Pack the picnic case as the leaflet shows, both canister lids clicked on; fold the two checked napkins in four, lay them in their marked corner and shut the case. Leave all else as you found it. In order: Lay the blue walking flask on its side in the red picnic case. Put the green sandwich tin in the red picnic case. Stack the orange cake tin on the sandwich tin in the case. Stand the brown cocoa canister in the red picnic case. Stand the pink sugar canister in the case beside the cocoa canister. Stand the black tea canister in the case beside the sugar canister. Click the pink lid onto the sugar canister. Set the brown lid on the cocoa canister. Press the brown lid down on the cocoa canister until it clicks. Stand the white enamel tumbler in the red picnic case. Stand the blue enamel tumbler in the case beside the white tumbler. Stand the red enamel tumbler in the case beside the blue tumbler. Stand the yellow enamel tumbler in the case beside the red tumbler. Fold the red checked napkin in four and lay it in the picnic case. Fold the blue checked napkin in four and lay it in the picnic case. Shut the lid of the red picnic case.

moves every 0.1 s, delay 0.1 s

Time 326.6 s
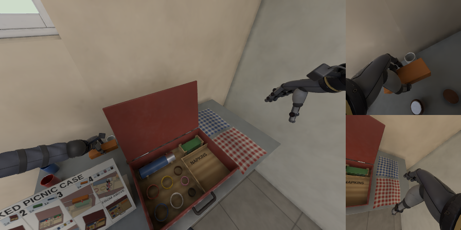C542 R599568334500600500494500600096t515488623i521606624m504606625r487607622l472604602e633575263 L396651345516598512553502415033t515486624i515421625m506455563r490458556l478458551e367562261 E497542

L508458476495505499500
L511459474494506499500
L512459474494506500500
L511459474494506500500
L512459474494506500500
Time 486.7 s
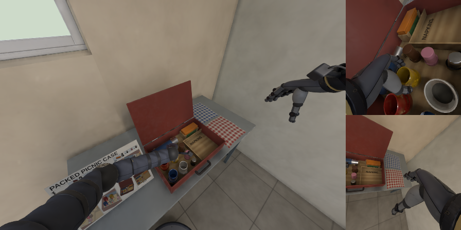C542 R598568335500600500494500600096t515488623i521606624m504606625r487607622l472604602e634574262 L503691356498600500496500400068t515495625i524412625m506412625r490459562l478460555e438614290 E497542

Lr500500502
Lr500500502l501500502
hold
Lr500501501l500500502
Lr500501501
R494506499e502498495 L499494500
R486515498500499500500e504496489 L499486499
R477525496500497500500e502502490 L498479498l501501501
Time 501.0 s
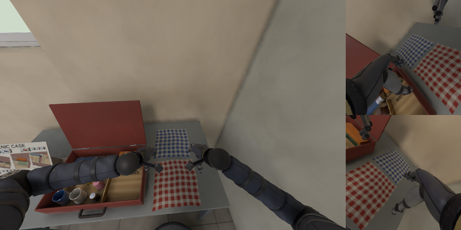C542 R529646324500600500469500595096t515488623i521606624m504606625r487607622l472604602e603621261 L471646320500600500479500402068t515495624i524412625m506412625r490460566l479461560e387596277 E497542

L501500500 B500500511
R501500500
hold
R501500500
hold
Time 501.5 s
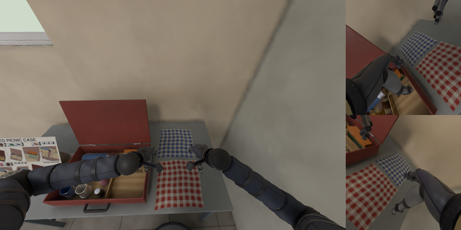C542 R529646324500600500469500595096t515488623i521606624m504606625r487607622l472604602e604621260 L472646320500600500479500402068t515495624i524412625m506412625r490460566l479461560e387596277 E497542

L500499500
hold
hold
hold
R500502500 L500502500
R500508500e500508500 L500508500e500508500
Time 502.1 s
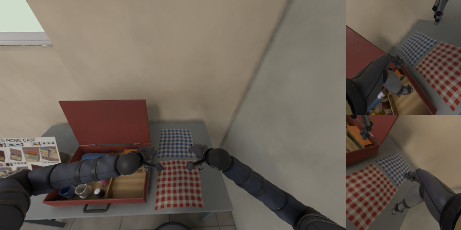C542 R529646324500600500469500595096t515488623i521606624m504606625r487607622l472604602e604621260 L472646321500600500479500402068t515495624i524412625m506412625r490460566l479461560e387596277 E497542

R500516500e500517500 L500516500e500517500
R500523500e500522499 L500523500e500522500
R500526500e500522498 L500527500e500523499
R500525500e500522499 L500525500e500523499
R500521500e500521500 L500521499e500522500
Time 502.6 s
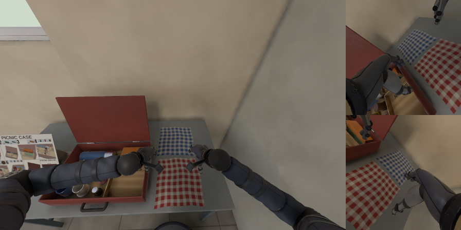C542 R529648323500600500469500595096t515488623i521606624m504606625r487607622l472604602e604622259 L472648320500600500479500402068t515495624i524412625m506412625r490460566l479461560e388598276 E497542

R500519500e500521500 L500520499e500521500
R500517500e500520501 L500518500e500520501
R500512500e500518503 L500512500e499516502
hold
hold
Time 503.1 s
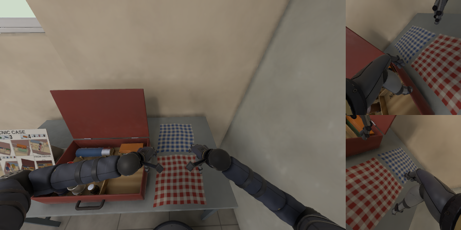C542 R529646324500600500469500595096t515488623i521606624m504606625r487607622l472604602e604621260 L472646320500600500479500402068t515495624i524412625m506412625r490460566l479461560e387596277 E497542

R500500499
hold
hold
E500505
E500524
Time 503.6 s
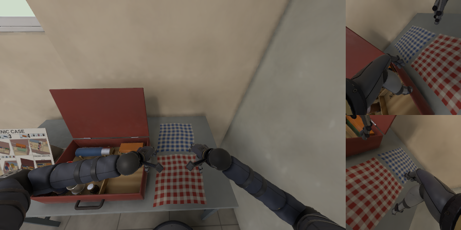C542 R529646324500600500469500595096t515488623i521606624m504606625r487607622l472604602e604621260 L472646320500600500479500402068t515495624i524412625m506412625r490460566l479461560e387596277 E497542

E499549
E499564
E499558
hold
hold
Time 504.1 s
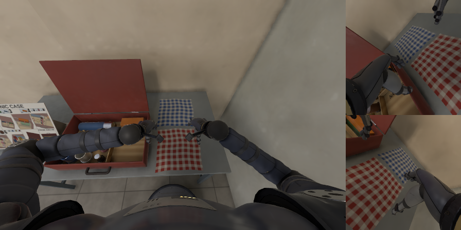C555 R529642326500600500469500595096t515488623i521606624m504606625r487607622l472604602e603617263 L471642323500600500480500402068t515495624i524412625m506412625r490460566l479461560e387592279 E497555

hold
hold
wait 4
Ri501500500r500494501l500499500
Ri502500500m501500500r500467498l502482507
Rm502500500r502439474l505451500
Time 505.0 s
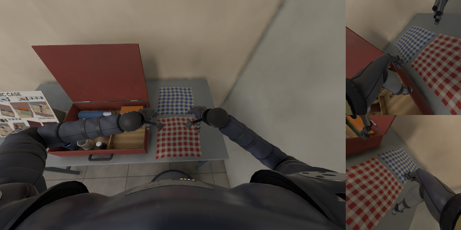C558 R529641327500600500469500595096t515488623i521606624m504606625r487605622l472604602e603615264 L471641323500600500480500402068t515495624i524412625m506412625r490460566l479461560e387591279 E497558

Ri502500500r502446453l507438474
Rr504471452l505458454
Rr502495473
Rr500499489l501500481
Rr500500495l501501493
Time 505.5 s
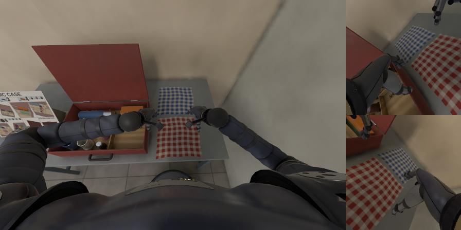C558 R529641327500600500469500595096t515488623i524605624m506606625r490541570l478539565e603615264 L471641323500600500480500402068t515495624i524412625m506412625r490460566l479461560e387591279 E497558

R500502498t500507501i500490501m500492500 L500502498t500493500i500508500m500508500
R501506494t500512501i500485501m500488500 L502506494t500488500i500513500m500512500
R503511489500501500500t500512501i500487500m500488500 L504511489t500489500i500513500m500512500
R504514486t500512500i500489500m500488500 L505514486t500491500i500505500m500505500
R505516484500501500500t500513500i500488500m500488500 L505516484500499500500t500497500i500503500m500504500
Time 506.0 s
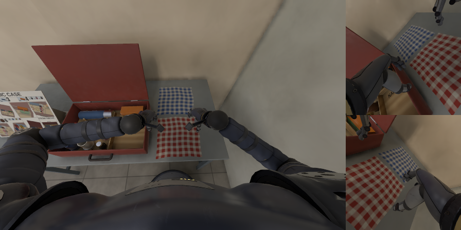C558 R530644323500600500469500595077t515500624i524590625m506594625r490540566l479540560e605616259 L472644320500600500480500402045t515484625i524425625m506424625r490460566l479461560e388594278 E497558

R505517483500501500500t500513500i500488500m500488500 L505517484t500497500
R504519482500501500500t500512500i500489500m500488500 L506519482t500499500
R504520482500501500500t500510500i500495500m501490500 L506520481500499500500t500493499i499505500m500504499r500499498l500499498
R505520481500501500500t500503500i500496500m501495500 L506520481t500499500i499500500m500501500r500499500l500499500
R505520480500502500500t500502500m500497500 L506520482i500499500
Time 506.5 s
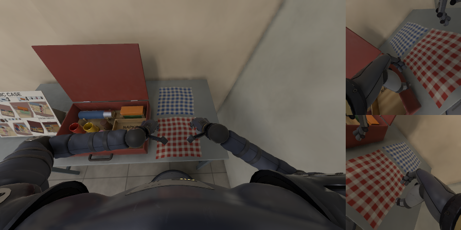C558 R532654314500600500471500596042t515518624i524575625m506575625r490540566l479540560e609615248 L475654311500600500481500402035t515478624i524429625m506428625r490460565l479461559e391601273 E497558

R505520481t500501500i500498500 L506520481r500500501l500500501e505511493
R506520481500501500500t501510498i499494499m500494498r500500498l500500498 L506520481500499500500m500499500e506511493
R506519482500501500500t500502500i500499500m500499500r500500499l500499500 L506520482
R505519482500501500500i500502500r500500501 L506519483
R504519484500501500500r500500501 L505518484
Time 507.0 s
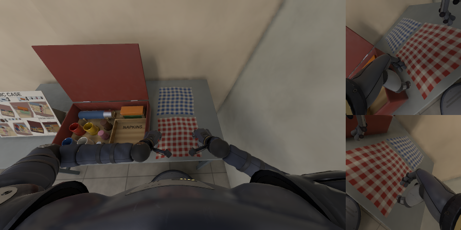C558 R535665304500600500474500596033t515523624i524571625m506572625r490540565l479539559e611613237 L479665301500600500482500402038t515480625i524427625m506427625r490459566l479460560e394608268 E497558

R503518486500501500500 L504518486
R502517489 L503518489500499500500
R502516491500501500500e500499494 L502516492
R502515494 L501515494
R501514496 L501514495
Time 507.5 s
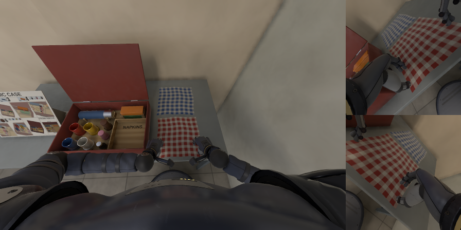C558 R537674298500600500475500597038t515521624i524573625m506573625r490540566l479539560e612612232 L481674295500600500483500401038t515480625i524427625m506427625r490459566l479460560e397612264 E497558

R500511497 L501511496e502502500
R500509498 L500509498
R500506499 L500506500
hold
hold
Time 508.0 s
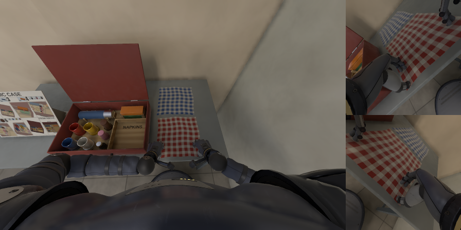C558 R537679297500600500475500597038t515521624i524573625m506573625r490540566l479539560e611613231 L481679293500600500483500401038t515480625i524427625m506427625r490459566l479460560e397613264 E497558

hold
hold
R500500500
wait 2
R500501500 L500501501
R500503500501500500500 L500503501501500499500
R500504501 L500504501
R500504500 L500504500501500500500
R500503500 L500503500
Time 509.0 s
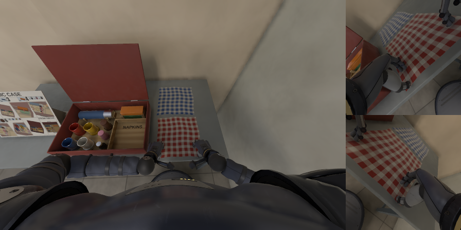C558 R537680297500600501475499597038t515521624i524573625m506573625r490540566l479539560e610613231 L481680294501600501483501401038t515480625i524427625m506427625r490459566l479460560e397613264 E497558

R501504500
hold
R501503500
Rm500501500
hold
R501502500
hold
Rt501500500
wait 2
Rt500504500i500495500m500495500 Lt501495500i500505500m500505500
R501503500
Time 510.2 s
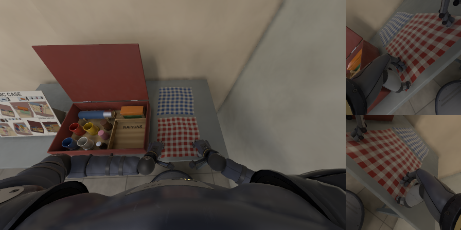C558 R537680297500600501475499597037t515521624i524572625m506573625r490540566l479539560e610613231 L481680294500600501483502401037t515480624i524428625m506428625r490459566l479460560e398613264 E497558

Rt500504500i500495500m500495500 Lt500495500i500505500m500505500
Rt500504500i500495500m500495500 L500502500t500495500i500505500m500505500
Rt500504500i500495500m500495500 Lt500495500i500505500m500505500
Rt500505500i500495500m500495500 Lt500495500i500505500m500505500
Rt500505500i500495500m500495500 Lt500495500i500505500m500505500
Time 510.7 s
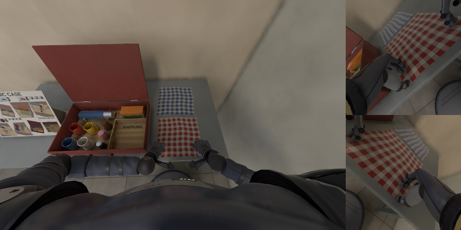C558 R537680297500600501475499597026t515524624i524564625m506564625r490540566l479539560e610613231 L481680294500600502483502401023t515474625i524436625m506436625r490459566l479460560e398613264 E497558

Rt500505500i500495500m500495500 Lt500494500i500505500m500505500
R501503501t501506500i500495500m500495500 Lt501494500i500505500m500505500
Rt501506500i500495500m500495500 Lt501494500i500505500m500505500
Rt501506500i500495500m500495500 Lt501494500i500505500m500505500
Rt500506500i500495500m500495500 Lt500494500i500506500m500505500
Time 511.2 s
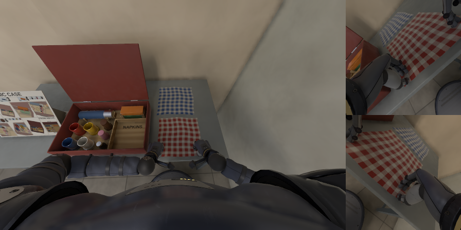C558 R537680297500600501475499597012t515529625i524557626m506557626r490540566l479539560e610613231 L481680294500600502483502401008t515467625i524444626m506444626r490459566l479460560e398613264 E497558

R501502500t500507500i500494500m500494500 Lt500494500i500506500m500505500
Rt500507500i500494500m500494500 Lt500494500i500506500m500505500
R501503501t500507500i500493499m500494500 L499503500t500493500i499506499m500505500
Rt500508499m500495499 Lt500493500m500505500
Rt500506499i499497499m500498499 Lt500493499
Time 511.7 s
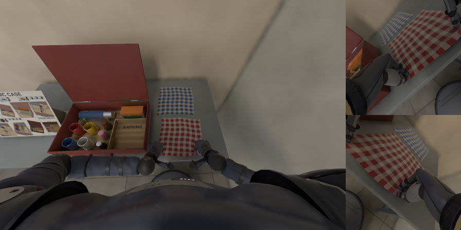C558 R537680297499600501475499597000t515535626i525550626m507550626r490540566l479539560e610613231 L481680294501600502483502401000t515460626i524451625m506451626r490459566l479460560e398613264 E497558

Rt501517494i497492497m499492496r500500499l500501499 L499503501t501491497i499503499m500503498
Rt503530488i495486494m498486492r500500497l501500497 Lt502479491i497509496m499509494r500500498l500500498
R501503500t505539480i493481491m497481488l501500497 Lt504468484i495516493m498515490r500500497
Rr500500497l501500497 Lt504465480i494518491m498517489l501500497
Ri491484492r500500497l501500497 Lt504467481m498516490r500500497
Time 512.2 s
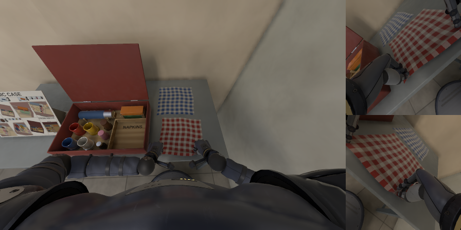C558 R537680297499600501475499597000t515535625i526548625m507549626r490540563l479539557e610613231 L481680294500600502483502401000t515455624i523450625m506454625r490459564l479460558e398613264 E497558

Ri493483491r500500497 Li495519491r500500497l501499498
Rr500500497l500500498 L500502500l500500498
Rr500500497l500500498 L500503500t504468482i494518491r500500497l500500498
Ri493481491 Ll500500498
R501504500r500501498l500501498 Lr500500497l500499498
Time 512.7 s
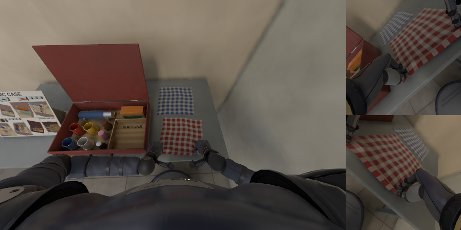C558 R537680297499600501475499597000t514536625i524549625m507549626r491540558l479539553e610613231 L481680294500600502483502401000t515454624i524452625m506454625r491460559l479460554e398613264 E497558

Ll500499498
Lr499499498l500499498
R501503499r499501499l500501499
Ll500499499
Rr499501499l500501499 Lr500499499
Rr500502499
Rl500501500 Lr500498499
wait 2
L500497499t504472485i495514494m499512492
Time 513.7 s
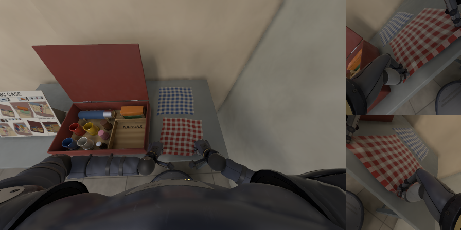C558 R537680297499600501475499597000t514536625i524548625m507549626r490543556l478542551e610614231 L481680294500600502483502401000t515454624i524452625m506454625r490457556l478458551e398613264 E497558

L500493500t502491495i498500499m500497498r500500503l501502502
L501490502t500517501i501483501m501480501r500504505l501502506
L502491504t500527501i502475500m501476502r500503509l501502507
L502494506498500500500i502479500m500482501
L502496508496500500500i499488499m500487500l500501503
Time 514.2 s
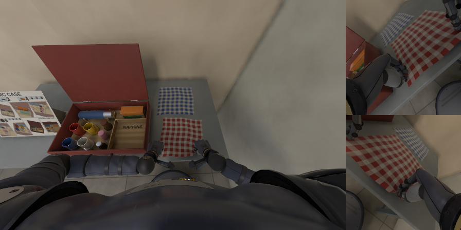C558 R537680297499600501475499597000t514536625i524548625m507549626r490543556l478542551e610614231 L481677295500600501483501401025t515472625i524432626m506434626r490460563l479460557e397613265 E497558

L503498508
L503499507t500502500r500500501l500500501
L502500507i500499500
L501501507
L500503504
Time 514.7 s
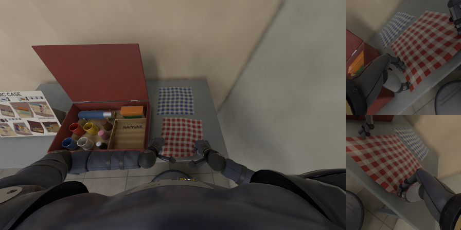C558 R537680297499600501475499597000t514536625i524548625m507549626r490543556l478542551e610614231 L483676299500600498483498401042t515482625i523425625m506425625r490460566l479461560e399612267 E497558

L500505501
L500506500
L500506500
L500506500
L500505500
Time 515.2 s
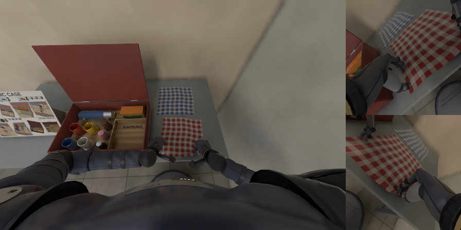C558 R537680297499600501475499597000t514536625i524548625m507549626r490543556l478542551e610614231 L482679300500600498483498401042t515482625i524425625m506425625r490460566l479461560e399613267 E497558

L500503500
hold
hold
hold
L502501498
L505503494
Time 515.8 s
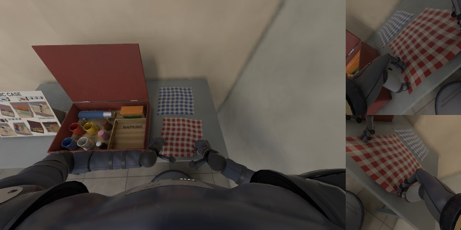C558 R537680297499600501475499597000t514536625i524548625m507549626r490543556l478542551e610614231 L483680300500600498483498401042t515482625i524425625m506425625r490460566l479461560e399613266 E497558

L505505493
L503506495
L500506498
L499505498499500501500
L499504499
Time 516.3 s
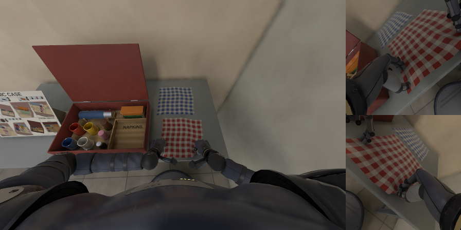C558 R537680297499600501475499597000t514536625i524548625m507549626r490543556l478542551e610614231 L484680298501600499483499401042t514481624i523424625m506425625r490460566l479461560e401614266 E497558

hold
Lt501501500i501501501
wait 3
L500504498
hold
Li500501500
L499504499
Li500501499
Lt500495500i500507500m500505500
Li500506500
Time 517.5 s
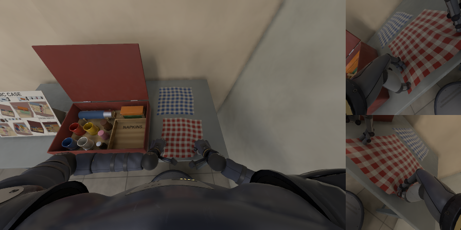C558 R537680297499600501475499597000t514536625i524548625m507549626r490543556l478542551e610614231 L484680298500600500484500401041t515482624i524426625m506425625r490460566l479461560e401615265 E497558

Lt500495500m500505500
Lt500496500i500506500m500505500
Lt500496500i500506500m500505500
Lt500495500i500506500m500505500
L499505499t500495500i500507500m500505500
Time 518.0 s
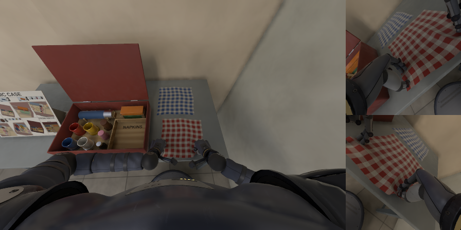C558 R537680297499600501475499597000t514536625i524548625m507549626r490543556l478542551e610614231 L484680298500600500484500401028t515475625i524432626m506433625r490460566l479461560e401615265 E497558

Lt500495500i500507500m500505500
Lt500495500i500502500m500505500
L498504498t500494500m500505500
Lt500493499m500505500
Lt500493500m500505500
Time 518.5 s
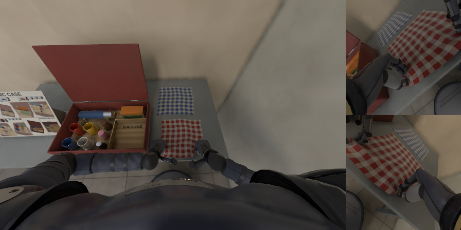C558 R537680297499600501475499597000t514536625i524548625m507549626r490543556l478542551e610614231 L484680298500600499483499401017t515470625i524436626m506441625r490460566l479461560e401615266 E497558

L499504500t500493500m500506500
Lt500494500m500505500
Lt500493499m500506500
Lt500492499m500506500
Lt500492500m500504500
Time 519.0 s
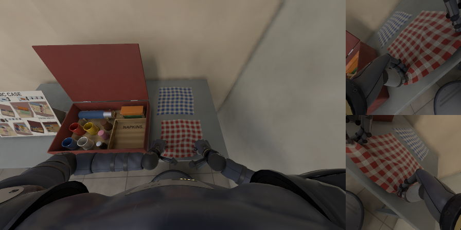C558 R537680297499600501475499597000t514536625i524548625m507549626r490543556l478542551e610614231 L484680298500600499483499401005t515462625i524437626m507449626r490460566l479461560e401615266 E497558

L498503500t500492499m500500499
Lt502484494i499508498m499508496r500499499l500500499
Lt503472487i498515495m498515492r500500497l500500497
Lt505464480i497519493m497520489l501500497
L499504500i497515494r500500497
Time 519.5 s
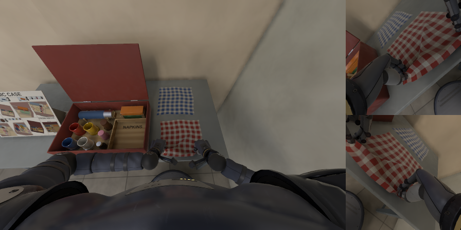C558 R537680297499600501475499597000t514536625i524548625m507549626r490543556l478542551e610614231 L484680298500600499483499401000t516457624i524441625m507449626r490460564l479461557e401615266 E497558

Lr500500497l501499497
L499504500500500500500r500500497
Lt503468482r500500497l500500498
L499503500r500499497l500500498
Ll500500498
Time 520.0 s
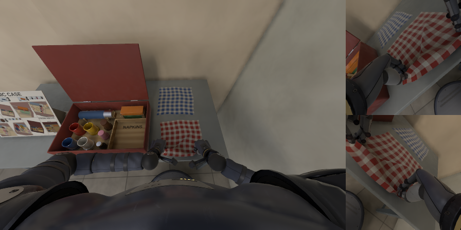C558 R537680297499600501475499597000t514536625i524548625m507549626r490543556l478542551e610614231 L484680298500600499483499401000t516456624i523442625m507449626r490460560l479460554e401615266 E497558

L499504500r500499498l500499498
Lr500499498
Ll500499499
L499503500r499499499l500499499
Lr499499499
L499504500
Lr500499499
hold
hold
L499503500
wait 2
R502499501 L499500501
R502495502 L499496502
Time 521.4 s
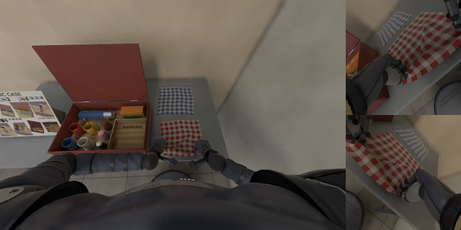C558 R537680297499600501475499597000t514536625i524548625m507549626r490543556l478542551e610614231 L484680298500600499483499401000t516456624i523442625m507449626r490457556l478458551e401615265 E497558

R501491504 L499492504
R501488505 L499489504
R501486506 L499488504m497518489
R501485507499500500500 L500487505499500500500
R501484508497500499500 L501486507497500500500
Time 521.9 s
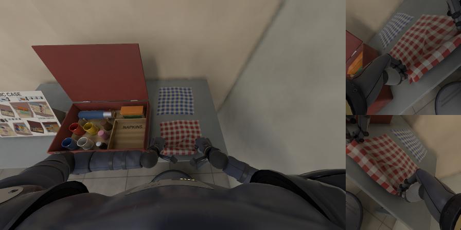C558 R537674299500600501475499597000t514536625i525548625m507549626r490543556l478542551e612612233 L484675299500600499483499401000t516455624i523442624m507450626r490457556l478458551e400613267 E497558

R501484510495500499500 L501485508496500501500
R501483512495500498500 L500484509495501501500
R501483513495500498500 L500485510495501501500e500491515
R501484515495500499500 L500485512495500501500
R502485517494500499500 L500485514495500501500
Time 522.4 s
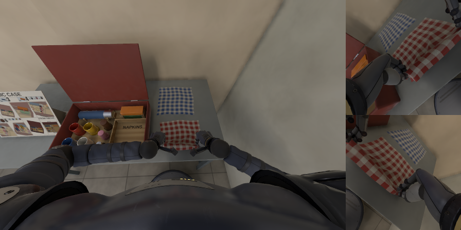C558 R538665305502600492475508597000t514536625i525548625m507549626r490543556l478542551e612613243 L484667304498600491483491402000t516455624i523442624m507450626r490457556l478458551e400609274 E497558

R503487519494500499500 L500487516495500501500
R503490520495500498500 L500490517495500501500
R502493521495500498500 L500493519495500501500
R502496522495500499500 L500496520495500501500
R502500523495500499500 L500499519495500501500
